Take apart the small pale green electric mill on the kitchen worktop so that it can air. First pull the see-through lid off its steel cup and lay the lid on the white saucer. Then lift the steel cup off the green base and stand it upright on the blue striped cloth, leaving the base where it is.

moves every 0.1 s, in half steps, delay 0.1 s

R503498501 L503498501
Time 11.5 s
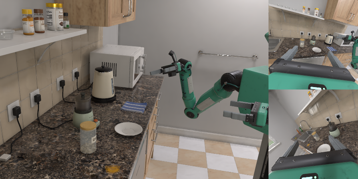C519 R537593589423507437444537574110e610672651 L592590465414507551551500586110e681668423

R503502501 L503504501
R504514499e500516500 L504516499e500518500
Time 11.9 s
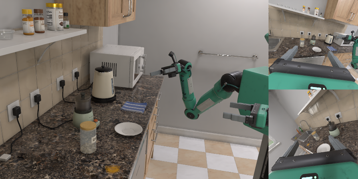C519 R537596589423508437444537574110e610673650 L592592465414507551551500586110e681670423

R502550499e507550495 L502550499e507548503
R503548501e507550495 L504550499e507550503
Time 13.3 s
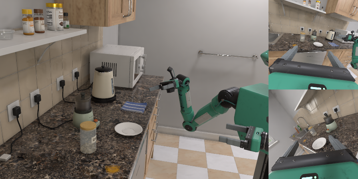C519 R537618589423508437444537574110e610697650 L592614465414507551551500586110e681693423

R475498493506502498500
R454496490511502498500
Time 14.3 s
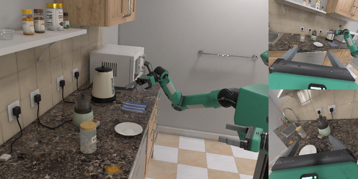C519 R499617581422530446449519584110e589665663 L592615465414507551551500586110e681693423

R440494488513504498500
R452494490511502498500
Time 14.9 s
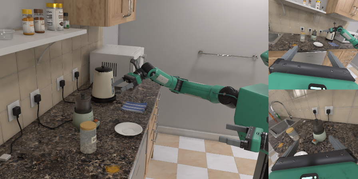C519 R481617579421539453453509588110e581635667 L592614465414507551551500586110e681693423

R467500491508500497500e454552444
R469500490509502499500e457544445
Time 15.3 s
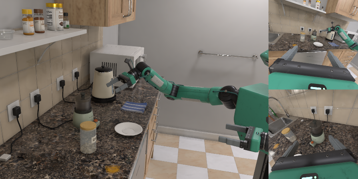C519 R473617577421543456453504588110e573643657 L592615465414507551551500586110e681693423

R425522479511502498500
R430532476
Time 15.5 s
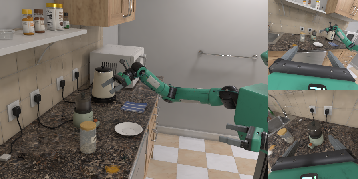C519 R465619575422546458453502588110e568646651 L592615465414507551551500586110e681693423

R448532480503502501500
R466526487
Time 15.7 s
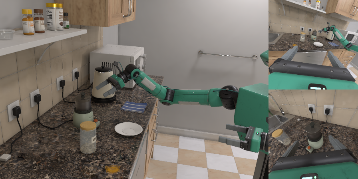C519 R458623573422547459454500589110e564648644 L592615465414507551551500586110e681693423

R482518491
hold
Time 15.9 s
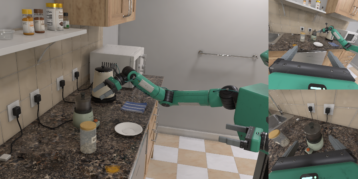C519 R455626571422547460454500589110e562649640 L592615465414507551551500586110e681693423

R502500499
hold
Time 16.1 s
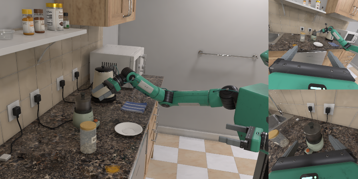C519 R454626571421547460454500589110e562649640 L592615465414507551551500586110e681693423

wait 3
R506496501
hold
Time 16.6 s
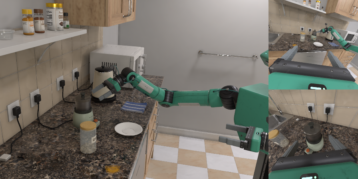C519 R454627571421547460454500589110e562649640 L592615465414507551551500586110e681693423

hold
R504496499
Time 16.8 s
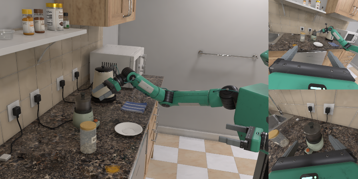C519 R454626571421547460454500589110e562649640 L592615465414507551551500586110e681693423

hold
R503496498
R495502493
R485510489
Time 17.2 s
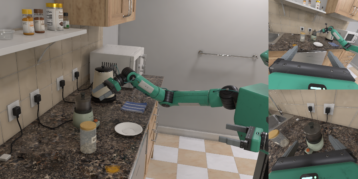C519 R454626571421547460454500589110e562649640 L592615465414507551551500586110e681693423

R470520482
R459528475
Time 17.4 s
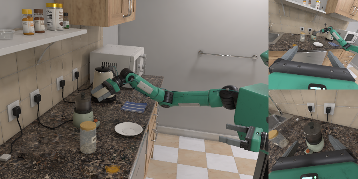C519 R452628570422547460454500589110e561650638 L592615465414507551551500586110e681693423

R452530472
R452532472
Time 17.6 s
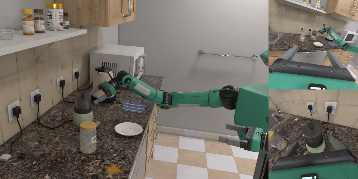C519 R447632567422547460454500589110e559651634 L592615465414507551551500586110e681693423

R459526475
R466520479
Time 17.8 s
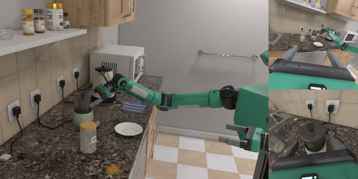C519 R441635564422547459454500589110e557652629 L592615465414507551551500586110e681693423

R475510485
R484508491
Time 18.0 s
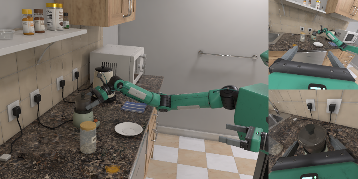C519 R438638562422547460454500589110e555652625 L592615465414507551551500586110e681693423

R494502495
hold
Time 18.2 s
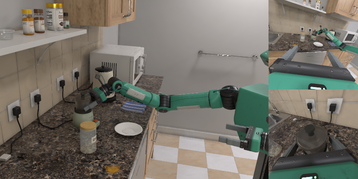C519 R436639561422547460454500589110e555652623 L592615465414507551551500586110e681693423

hold
R504496499500500500460
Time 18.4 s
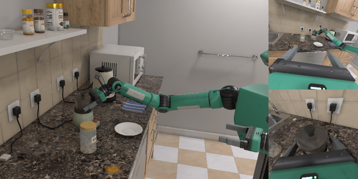C519 R436639561421547460454500589110e554652622 L592615465414507551551500586110e681693423

R503496501500500500460
R503496501500500500460
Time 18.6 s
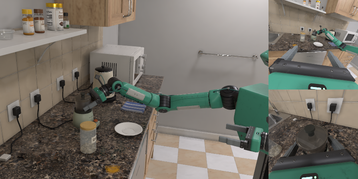C519 R436639561422547460454500589093e554652622 L592615465414507551551500586110e681693423

R504496499500500500460
R504496499500500500490
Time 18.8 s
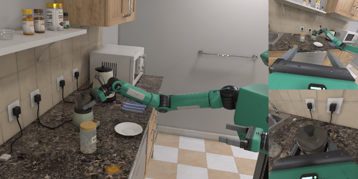C519 R436639561422547460454500589079e554652622 L592615465414507551551500586110e681693423

R503496501500500500490
R503496501500500500490
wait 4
R504484499 L495496511
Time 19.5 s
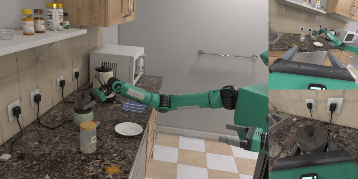C519 R436639561422547460454500589079e554652622 L592615465414507551551500586110e681693423

R504468499 L483492524499502498491
R507452500 L469488543497502495500
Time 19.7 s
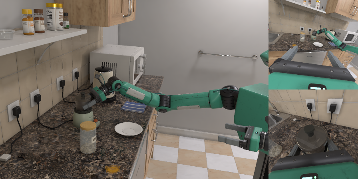C519 R436637561422547460454500589079e554651622 L591614467414507551551500586110e680693423

R516444499 L458484558495502493483
R537454497500494500500 L446480574495504493500
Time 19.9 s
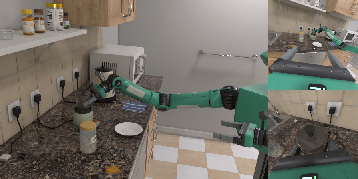C519 R436632561422547460454500589079e553649621 L587613472415509551552500586110e675691423

R556470493500488500500 L440476583495504493475
R581486490500480500500 L437476588494504492500e407454538
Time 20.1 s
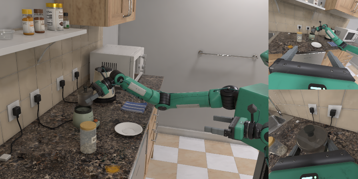C519 R441628561423547458452500588079e553648623 L580611480416512553553500585102e667687425

R601494488498476501500 L437476588494504492486e410452542
R615498487498472501500 L438476586494506492500e417450545
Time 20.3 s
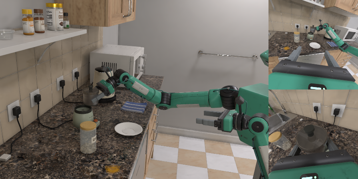C519 R449627560426547452446500584079e556649628 L573609489417516554554500584077e657682429

R618498484500472500500 L437476585494504492492e423448546
R620496483502472499500 L437476585494504492500e426444551
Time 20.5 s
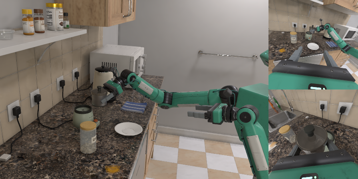C519 R461627558431546445438500578079e560651636 L566607499419520555556500583069e649677434

R618498484500470500500 L437476585494504492492e431444552
R619498486500470500500 L437476585494504492500e437442556
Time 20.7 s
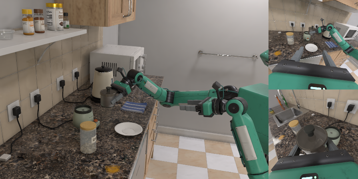C519 R473627557436547439431500572079e564651643 L559604508420524556557500582061e641671439

R620498488500470500500e541492556 L437476585494504492492e440440558
R620498488500472500500e540486555 L437478585494504492500e447440561
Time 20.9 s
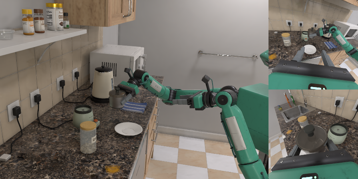C519 R485627556443547432424500564079e569650650 L552602517422528556559500581053e634664445

R616500485500472500500 L434482584495504493493e454430546
R606498488502474499500 L434488584495504493500e464412522
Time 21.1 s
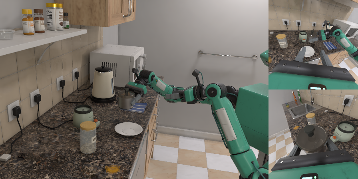C519 R497627554450547427418500557079e574648657 L545600527424532557560500580046e628658451

R590498489500478500500 L437498578495504493500e472406512
R565498492500484500500 L441512565e480430516
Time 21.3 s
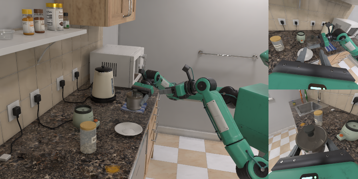C519 R508627553456547423413500549079e578645662 L538599536426535558561500579046e624649454

R543498495500490500500 L445524555e486456519
R520496498 L458528538e489476520
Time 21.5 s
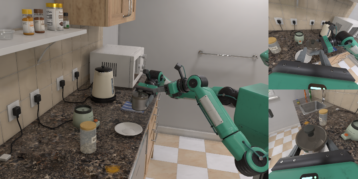C519 R513627552460547421411499545079e580644665 L532601543427536558562500579046e622640456

L474524523e494498519
R504498499 L491512508
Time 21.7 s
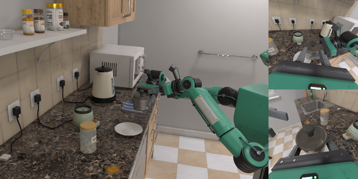C519 R515627552461547421410500544079e581644665 L527605547427536558562500579046e621637457

hold
L503498498
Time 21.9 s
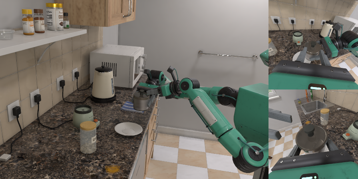C519 R515628552461547421410500544079e581644665 L526606547427536558562500579046e620638459

hold
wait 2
L504496499
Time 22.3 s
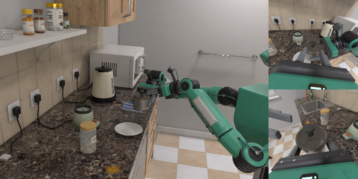C519 R515628552461547421410500544079e581644665 L526606547427536558562500579046e620638459

L506494498
hold
hold
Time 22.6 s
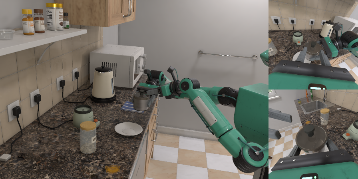C519 R515628552461547421410500544079e581644665 L527606547427536558562500579046e620638459

hold
L496498505
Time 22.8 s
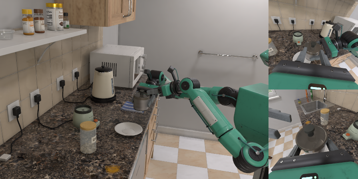C519 R515628552461547421410500544079e581644665 L527605547427536558562500579046e620638459

L487500514e496482508
L474504525e494466512
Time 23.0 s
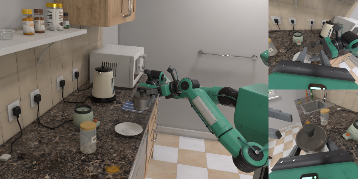C519 R515628552461547421410500544079e581644665 L526606548427536558562500579046e620638459

L464506529e489456522
L463510531e488456528
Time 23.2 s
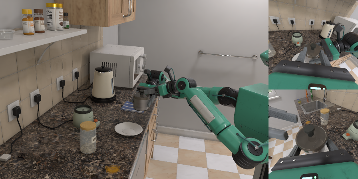C519 R515628552461547421410500544079e581644665 L522606551427536558562500579046e619634460

L467512530e491460526
L476510521e493472522
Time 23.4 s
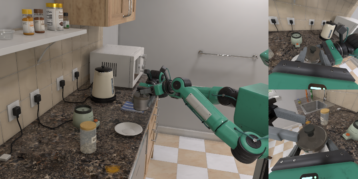C519 R515628552461547421410500544079e581644665 L518608554427536558562500579046e618629463

L483506517e494484523
L486506512e495490521
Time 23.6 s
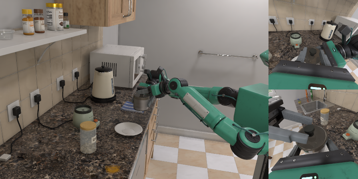C519 R515628552461547421410500544079e581644665 L515609557427536558562500579046e618626465

L491504508e495494518
L496502505e496500515
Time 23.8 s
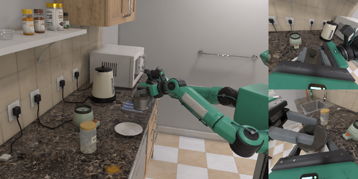C519 R515628552461547421410500544079e581644665 L513610558427536558562500579046e617625466

Le496502512
hold
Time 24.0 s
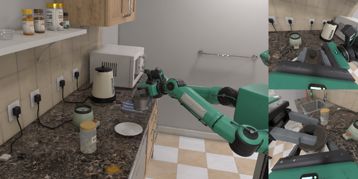C519 R515628552461547421410500544079e581644665 L513610558427536558562500579046e617625467

L505496497500500500460
L504496499500500500460
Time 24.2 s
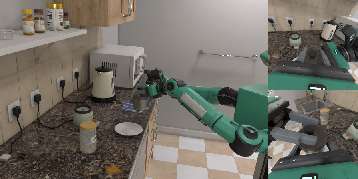C519 R515628552461547421410500544079e581644665 L513610558427536558562500579046e617625468

L504498499500500500460
L504498499500500500475
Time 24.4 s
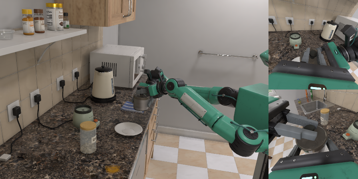C519 R515628552461547421410500544079e581644665 L513610558427536558562500579024e617625468

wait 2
R503508501 L503486501
R504520502 L503476501
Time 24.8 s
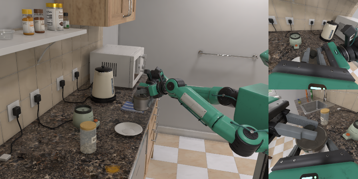C519 R515628552461547421410500544079e581644665 L513610558427536558562500579024e617625467

R502524513500504500500 L499472498
R499518527500510500500 L495482493500498500500e499476506
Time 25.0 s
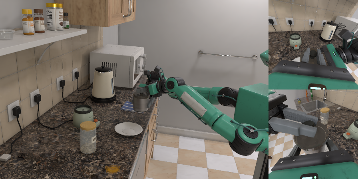C519 R515630552461547421410500544079e582645665 L512608558427536558562500578024e617623468

R495512549500518500500 L489506491500494500500e503482498
R493508571500526500500 L481532486501492502500
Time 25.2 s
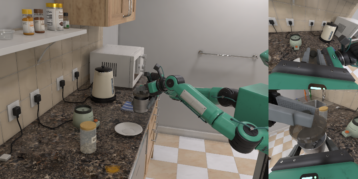C519 R514632555458547422412500547079e584648666 L512606558427536558562500579024e617621469

R490506587500532500500 L470558482500490500500
R488504596500536500500 L462574477500486500500
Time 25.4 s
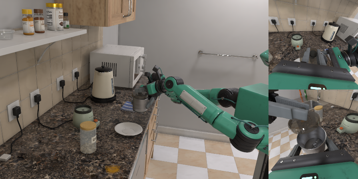C519 R513633562452547426416500555079e588655667 L509609557425536555559500581024e617621468

R489502597500538500500 L461584476500482500500
R490500599500540500500 L464590476498482501500
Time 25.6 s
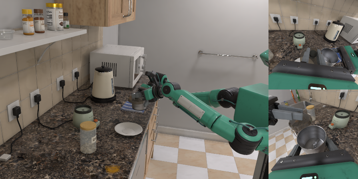C519 R512634573443547433424500565079e592663667 L505617555422536552556499583024e617624469

R490502599500540500500 L473584482498488501500
R490504599500538500500 L482578488500492500500
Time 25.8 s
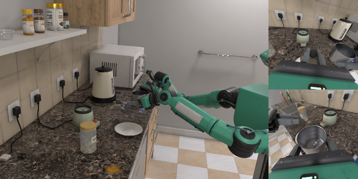C519 R511635583434547441434500575079e596668666 L501627552419536547550500587024e617629470

R490504599500538500500 L493570493
R492504601500538500500 L498564497
